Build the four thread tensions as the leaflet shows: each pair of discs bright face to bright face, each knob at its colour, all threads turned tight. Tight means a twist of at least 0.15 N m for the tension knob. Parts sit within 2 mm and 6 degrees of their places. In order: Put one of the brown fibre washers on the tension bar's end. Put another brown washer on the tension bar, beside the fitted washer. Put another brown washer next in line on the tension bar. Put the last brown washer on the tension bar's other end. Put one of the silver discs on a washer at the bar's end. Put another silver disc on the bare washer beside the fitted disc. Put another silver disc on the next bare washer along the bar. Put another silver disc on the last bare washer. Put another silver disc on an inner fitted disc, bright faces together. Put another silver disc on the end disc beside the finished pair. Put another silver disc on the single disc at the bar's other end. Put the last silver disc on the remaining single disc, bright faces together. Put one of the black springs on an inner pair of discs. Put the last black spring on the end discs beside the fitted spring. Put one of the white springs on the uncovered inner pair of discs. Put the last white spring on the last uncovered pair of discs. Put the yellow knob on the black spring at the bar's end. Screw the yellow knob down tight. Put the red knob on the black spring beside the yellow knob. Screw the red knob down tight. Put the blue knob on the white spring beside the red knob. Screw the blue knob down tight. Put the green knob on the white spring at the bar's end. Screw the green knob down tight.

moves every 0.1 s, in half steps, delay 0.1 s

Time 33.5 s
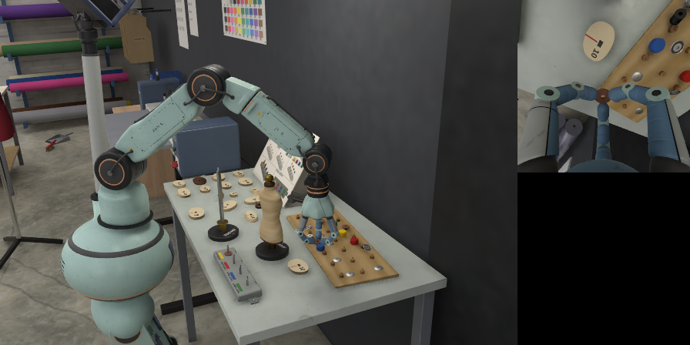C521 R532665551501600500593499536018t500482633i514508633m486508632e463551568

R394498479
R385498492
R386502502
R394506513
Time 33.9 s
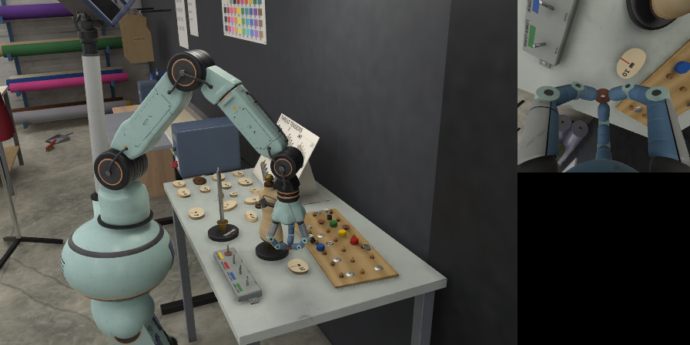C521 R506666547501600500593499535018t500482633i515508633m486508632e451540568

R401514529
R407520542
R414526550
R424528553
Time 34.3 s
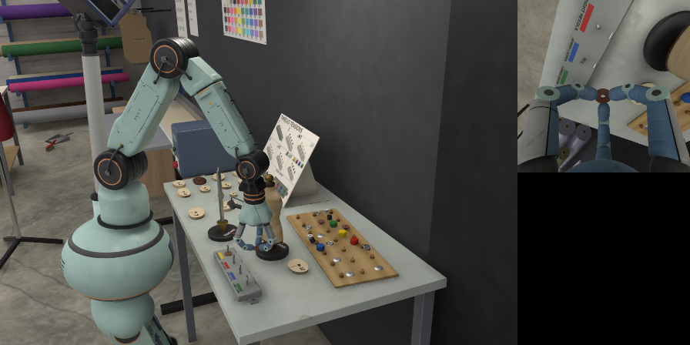C521 R488669553501600500593499535018t500482633i515508633m486508632e443534571

R439528546
R454526536
R474524522
R486522513
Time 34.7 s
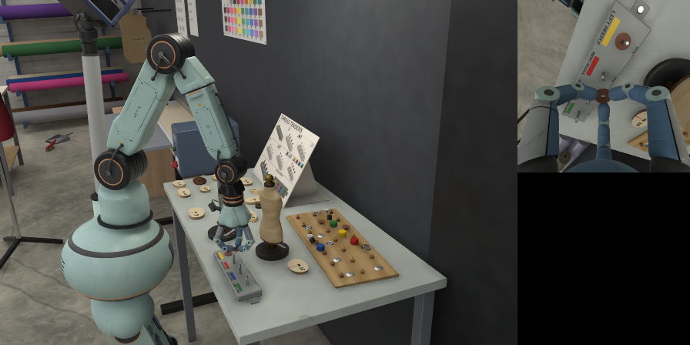C521 R475676562500600500594500535018t500482633i515508633m486508632e443534574

R494516506
R499508502
R501504498
hold
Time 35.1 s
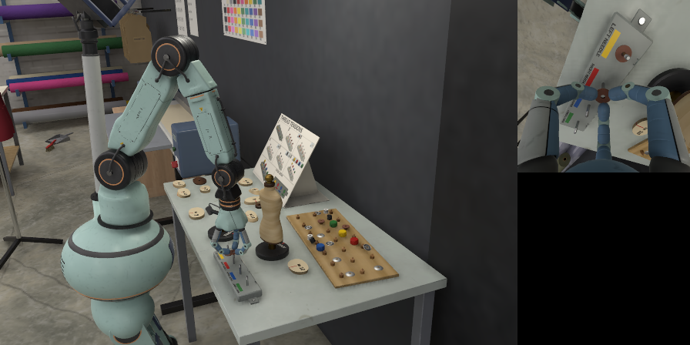C521 R474678563500600500594500535018t500482633i515508633m486508632e445535574

hold
Ri494493494m508497495
hold
hold
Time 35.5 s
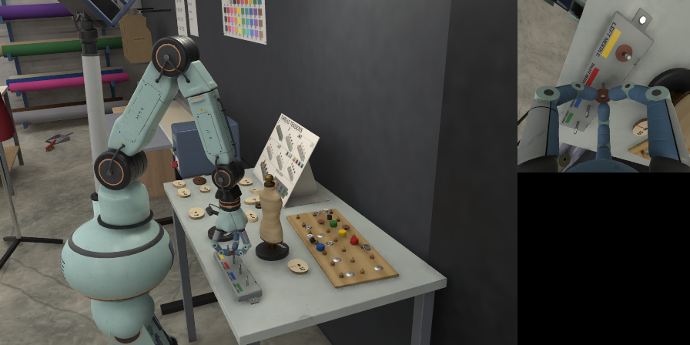C521 R474678563500600500594500535018t500481633i515508633m486508632e445535573

R502502501
R502506501
R500506500
R500506500
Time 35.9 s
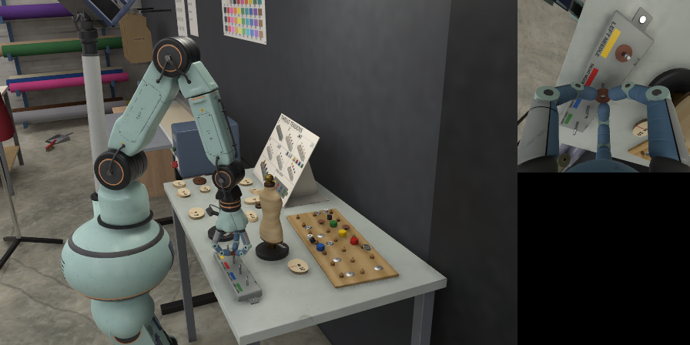C521 R475679563500600500594500535018t500481633i515507633m486508632e446536573

R500506500
R500506500
R500506500
R500506500
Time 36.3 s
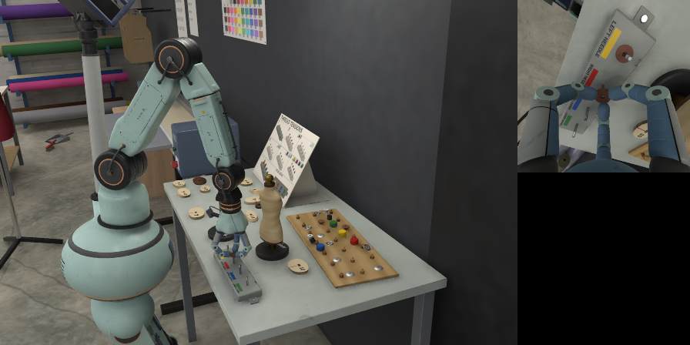C521 R475680563500600500594500535018t500481633i515507633m486508632e447537573

hold
hold
hold
R500504500i493494495m507497496
R500508500
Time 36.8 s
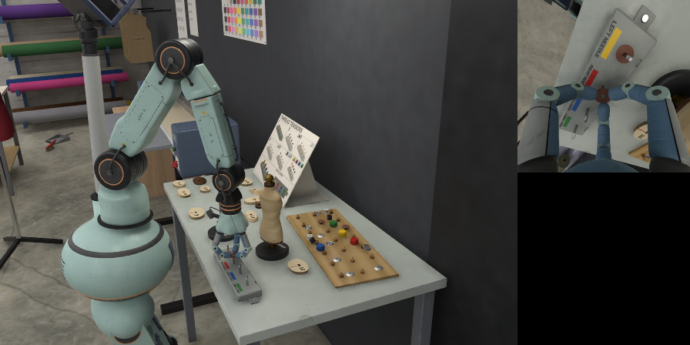C521 R475681563500600500593500535018t500481633i515507633m486508632e448537573

R500510500
R500510500
hold
hold
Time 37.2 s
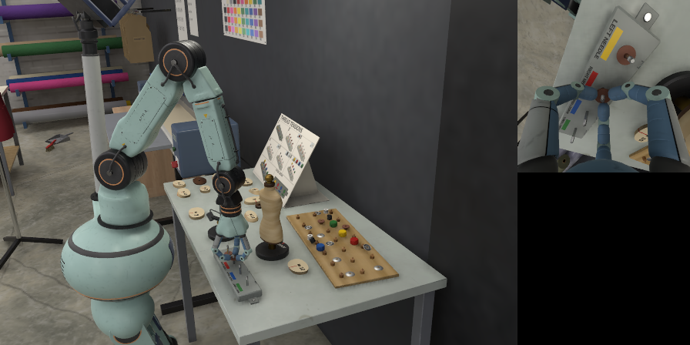C521 R475683563500600500594500535018t500481633i515507633m486508632e449538572

hold
R500510500
R500518500
R500518500
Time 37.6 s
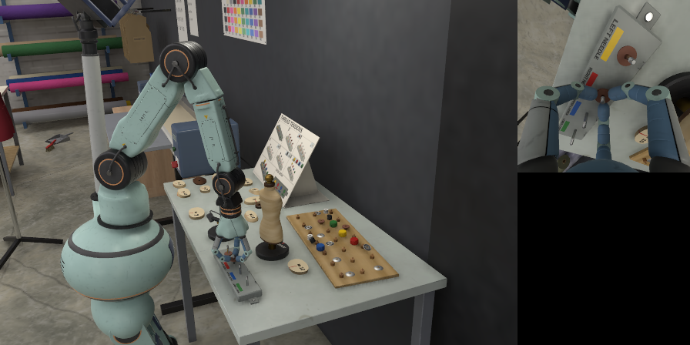C521 R475685563500600500593500536018t500481633i515507633m486508632e451540572

R500514500
R499510502
hold
R500502500
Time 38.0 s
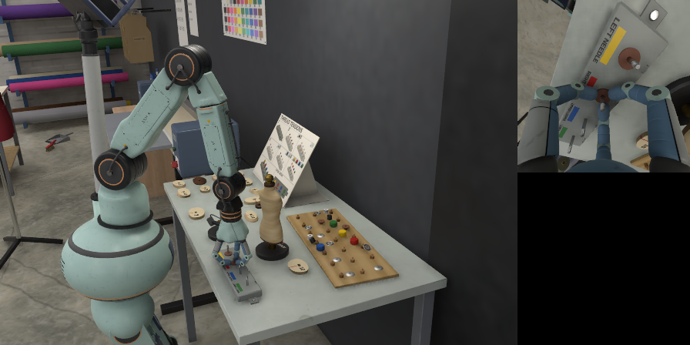C521 R475687563500600500594500535018t500481633i515507633m486508632e453541572

hold
hold
Rt500504498i495496497m505497497
Rt500501499i498499499m502499499
Rt500499500i501501500m499501500
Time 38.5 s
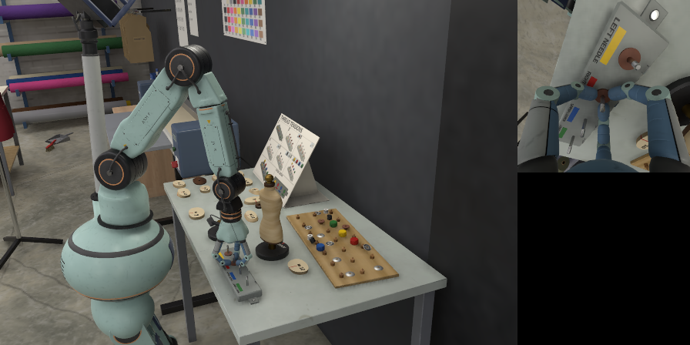C521 R475687563500600500594500535018t500481633i515507633m486508633e453541572

Rt500497500i503502500m497502500
Rt500494500i505503500m495503500
Ri506504500m493504500
Rm495503500
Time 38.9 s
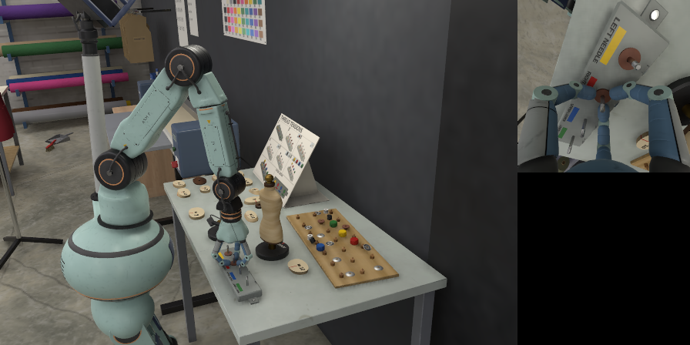C521 R475687563500600500594500535029t500476633i519510632m481511632e453541572

hold
Ri501501500
hold
R500496500
R500484500
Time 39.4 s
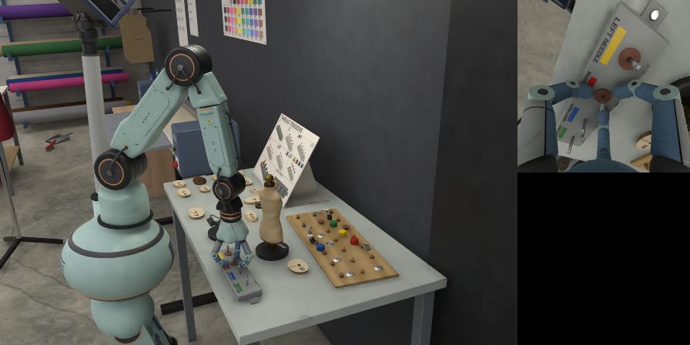C521 R475687563500600500594500535034t500475632i521512633m478512633e453541572

R500468500
R501458498
R506454494
R521458484
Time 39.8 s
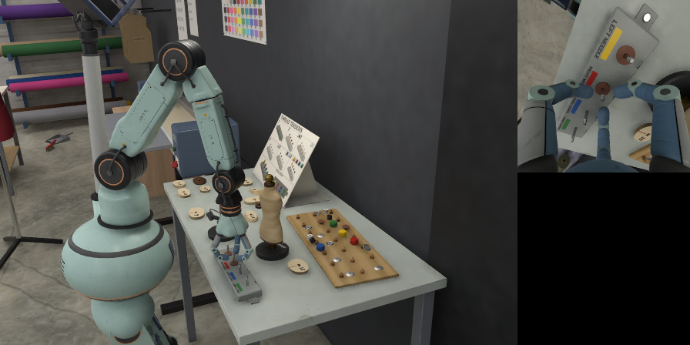C521 R475680563500600500593500535034t500475632i521512633m478512633e445536573

R537460471500498500500
R560460456500494500500
R574458446500492500500
R582466448500490500500
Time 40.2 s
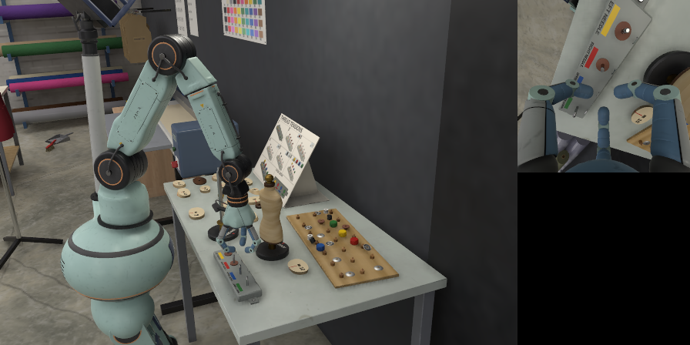C521 R487670554500600500592500539034t500475632i521512633m478512633e443534571

R584474458500486500500
R585484472500482500500
R588492487498480499500
R600498506498476499500
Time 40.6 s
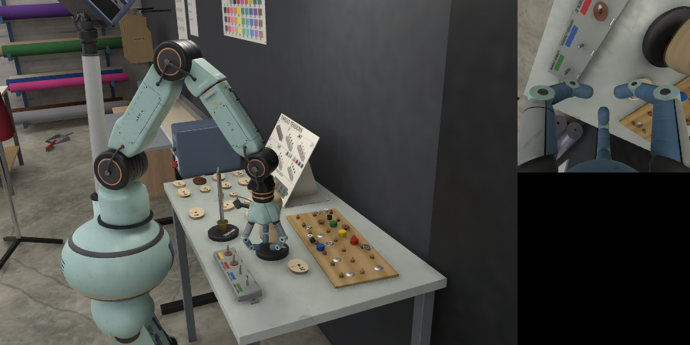C521 R503666548500600500588500548034t500475632i521512633m478512633e450540568

R613500520500472500500
R617500532500470500500
R611498540499470497500
R594494549499474497500
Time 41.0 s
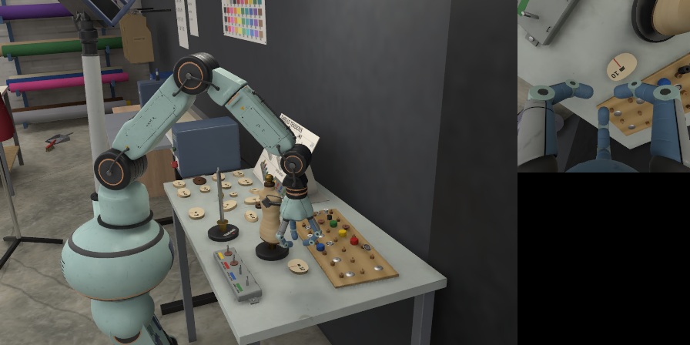C521 R530665554499600500574501568034t500475633i521512633m478512633e463551571

R578494553501478498500
R562496558501482498500
R549496564501484498500
R539498573501486498500
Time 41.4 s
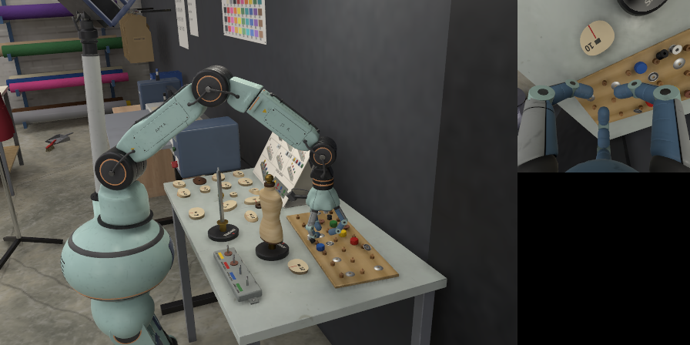C521 R544664567499600500563501578034t500475632i521512633m478512633e470558577

R528502580501488498500
R522506591501490498500
R515510600500492500500
R509516613500492500500
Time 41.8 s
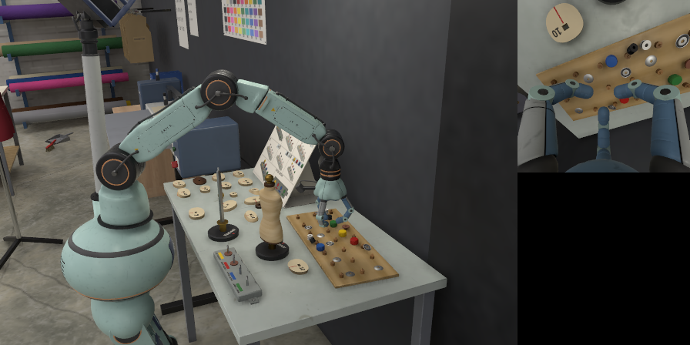C521 R549665587500600500556500583034t500475632i521512633m478512633e473562586

R505520622501492498500
R499524624501492498500
R494524616500494500500
R493526602
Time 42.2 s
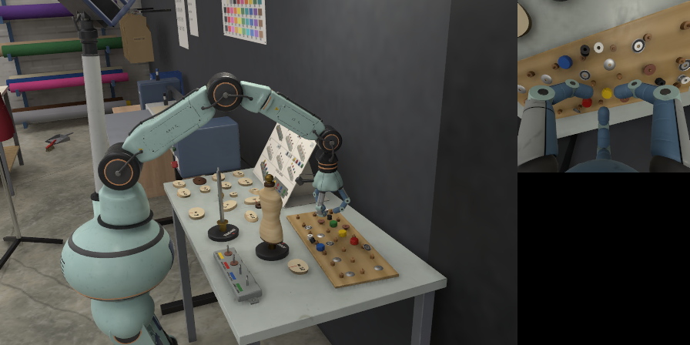C521 R549669610500600499552500585034t500475632i521512633m478512633e474566599

R494526584503498499500
R496526564503498499500
R498526545
R498522524
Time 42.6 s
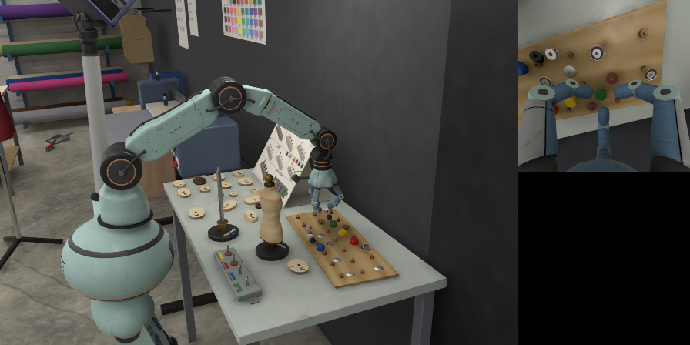C521 R547674627500600500551500586034t500475632i521512633m478512633e474571607

R499518511
R499510502
R500506500
hold
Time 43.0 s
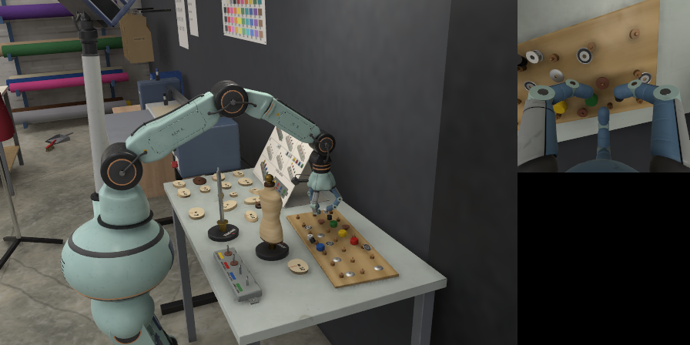C521 R547678629500600500551500586034t500475632i521512633m478512633e475573608

hold
hold
R500512500
R500524500
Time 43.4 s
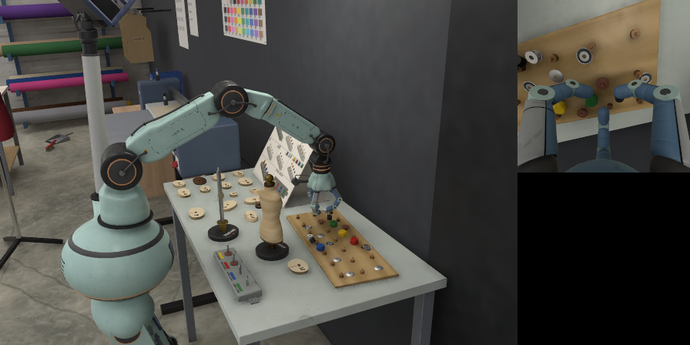C521 R547680629500600500551500586034t500475632i521512633m478512633e475573608

R500532500
R501532498
R500528500
R500522500
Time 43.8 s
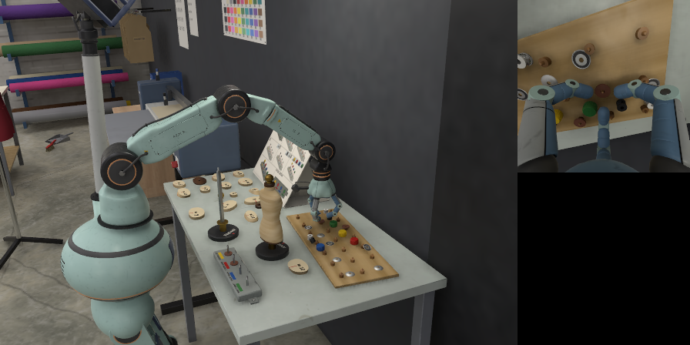C521 R547686629500600500551500586034t500475632i521512633m478512633e477577608

R500514500
R500508500
hold
hold
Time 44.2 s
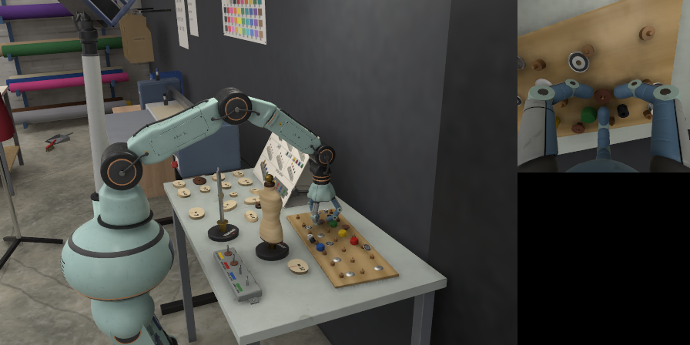C521 R547688629500600500551500586034t500475632i521512633m478512633e477578608

hold
Rt500506500i496498500m504498500
hold
Ri496498500m504498500
Rt500503500i496498500m504497500
Rt500503500i496498500m504497500
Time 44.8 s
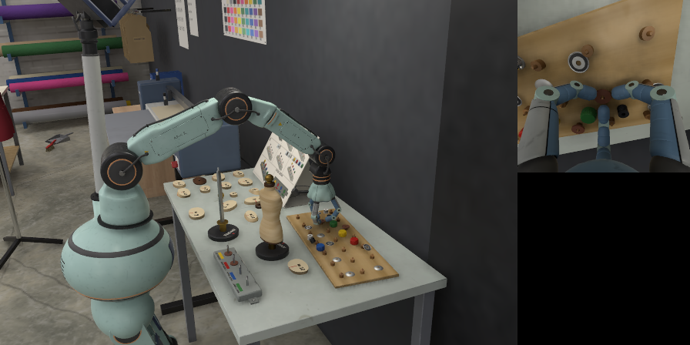C521 R547688629500600500551500586024t500481633i518510633m482510633e477578608

Rt500503500i496498500m504497500
Rt500498500i496498500m505498500
Rt500500499i499500500m501500500
R500502500t500502499i497498498m503499498
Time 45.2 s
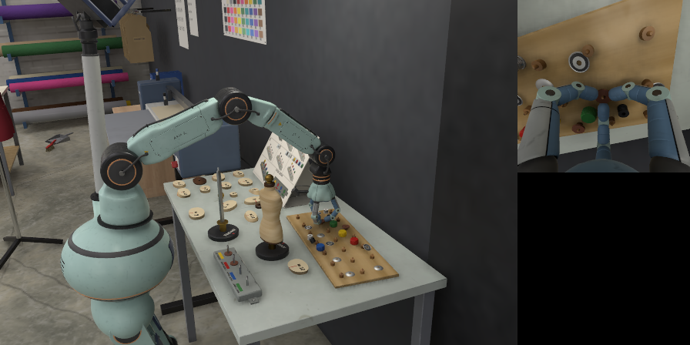C521 R547687629500600500551500586018t500481633i514508633m486508633e477578608

Rt500504498i495498496m504498496
hold
Rt500504498i495497497m505497497
hold
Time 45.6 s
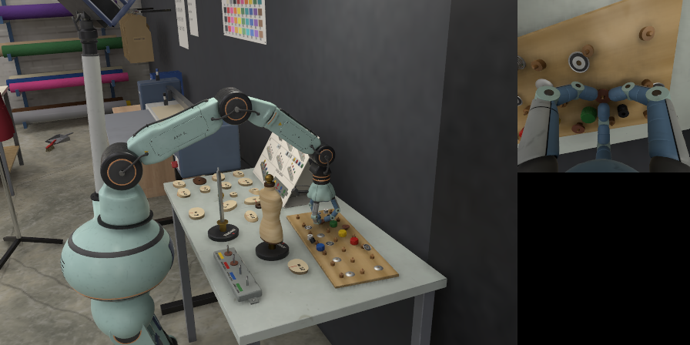C521 R547687629500600500551500586018t500482632i514508633m486508633e477578608

hold
R500492500
R500482500
R499472497
R499464490
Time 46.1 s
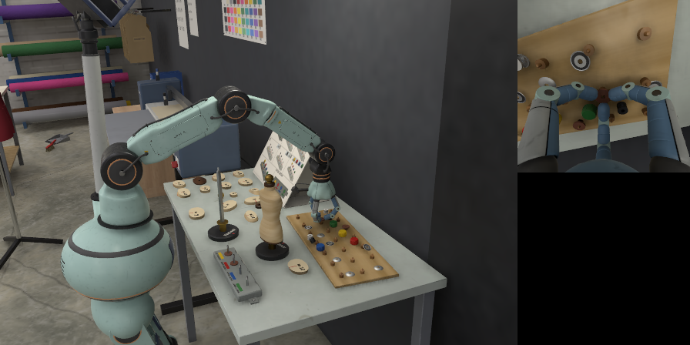C521 R547684629500600500551500586018t500482633i514508633m486508633e476576608

R498456471
R500452452500502500500
R502450432499506502500
R503452417499508502500
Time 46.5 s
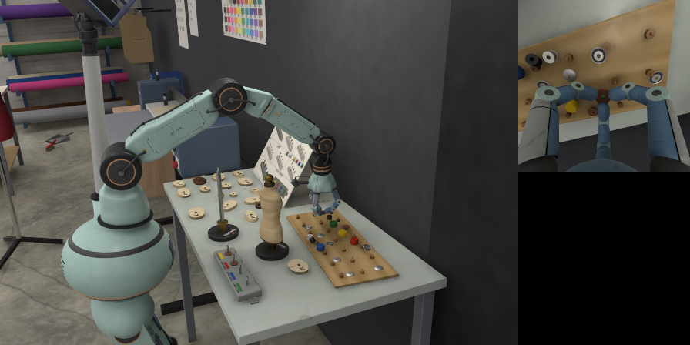C521 R547673617500600500553500585018t500482633i514508633m486508633e474568602

R507458407500510500500
R506464396500512500500
R506476391499516502500
R505484386499518502500
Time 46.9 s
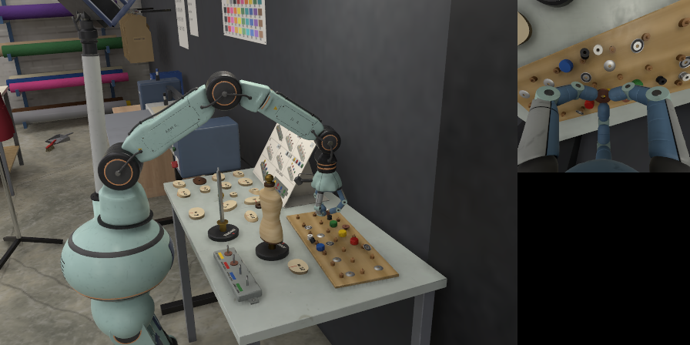C521 R549666594500600500562500579018t500482633i514508633m486508633e473563591

R496492381498522499500
R486498382498526499500
R473500388500528500500
R464500397500528500500
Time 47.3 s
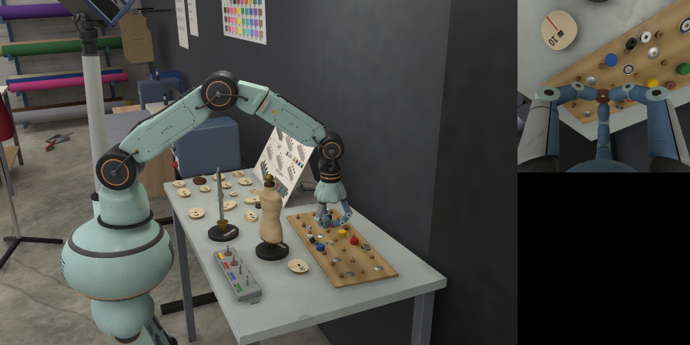C521 R545665569500600501576499565018t500482633i514508633m486508633e471560578

R455498408497528501500
R447496419497526501500
R437494437499522502500t500505497i494497496m506497497
R431496452500520500500m506497496
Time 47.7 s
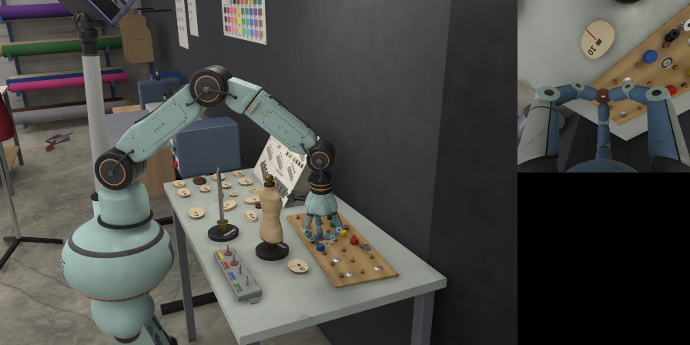C521 R535665554500600500586500552018t500482633i514508633m486508633e465554570

R423500466500516500500i493496496
R414504474499514502500i494497497m505497497
R402508482499512502500t500504497i495497497
R396512489499510502500t500505497i494497496
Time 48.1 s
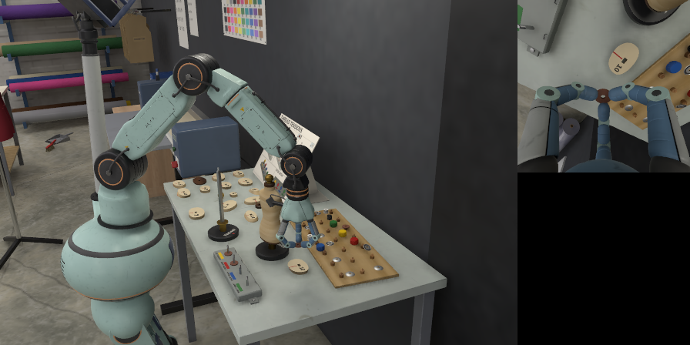C521 R516666547500600500591500542018t500482633i514509633m486508633e456545568

R391518498499508502500i494496496
R387522505500508500500m506496496
R397524508t500506496i493496495m507496495
R411524507501504503500
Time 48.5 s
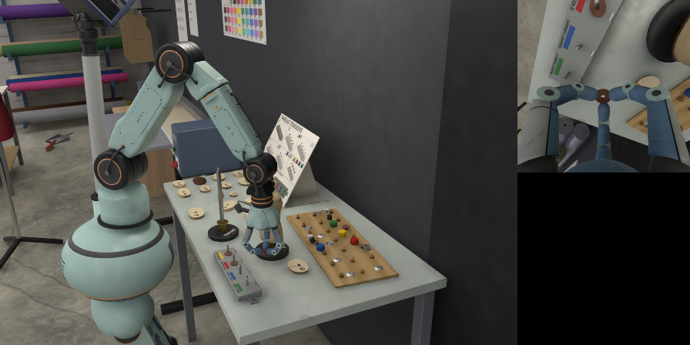C521 R490671548501600500593499537018t500482632i514509633m486509633e447537567

R430524506
R449524505
R468524505
R484520505
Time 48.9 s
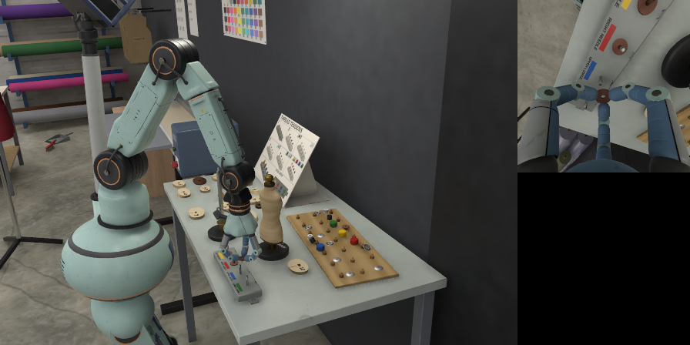C521 R480676548500600500593500536018t500482632i514509633m486509633e445537566

R495514502
R500510500
hold
R500502500
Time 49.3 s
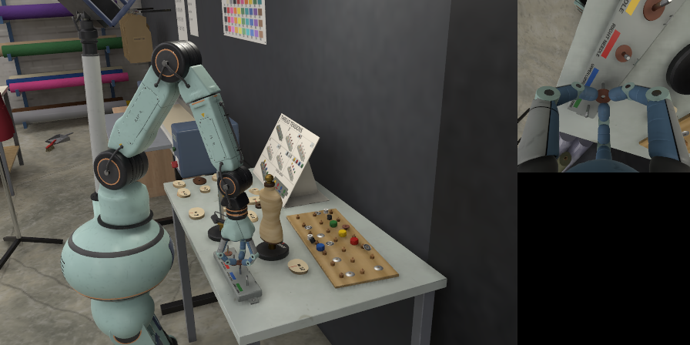C521 R480678549500600500593500536018t500482632i514509633m486509633e447538566

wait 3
R500502500
R500504500
R500506500
R500506500
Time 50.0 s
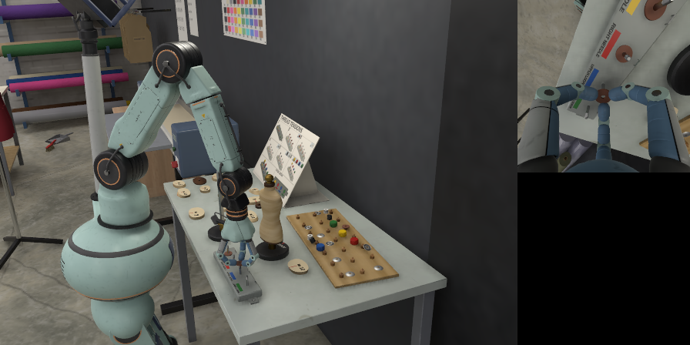C521 R480679548500600500593500536018t500482632i514509633m486509633e447538565

R500506500
R500506500
R500506500
R500506500
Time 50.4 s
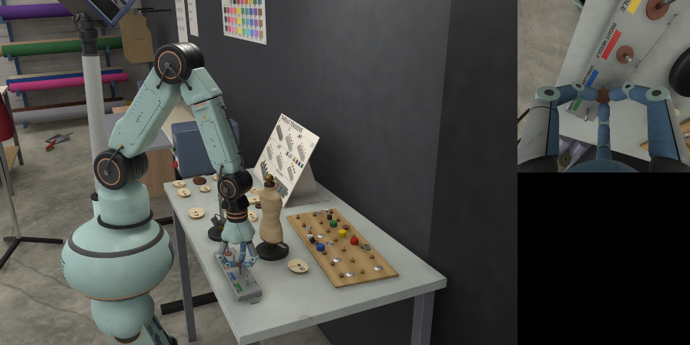C521 R480680549500600500593500536018t500482632i514509633m486509633e448539565

hold
hold
hold
R501504498
R501508498
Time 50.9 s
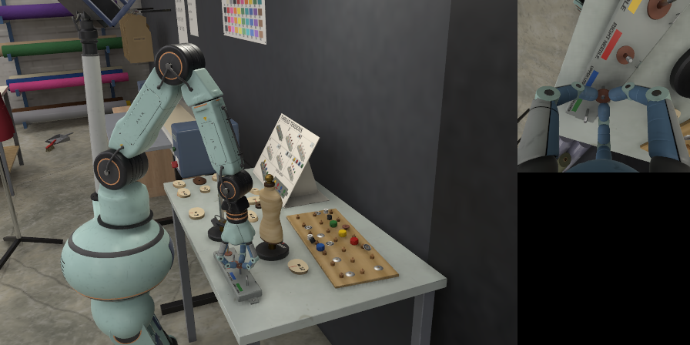C521 R480681548500600500593500536018t500482632i514509633m486509633e449540565

R500510500
R500510500
hold
R500502500
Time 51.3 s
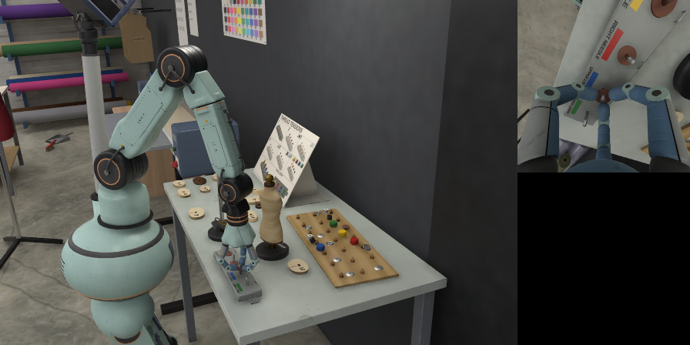C521 R480683548500600500593500536018t500482632i514509633m486509633e450541564

hold
hold
R500508500
R500518500
R500518500
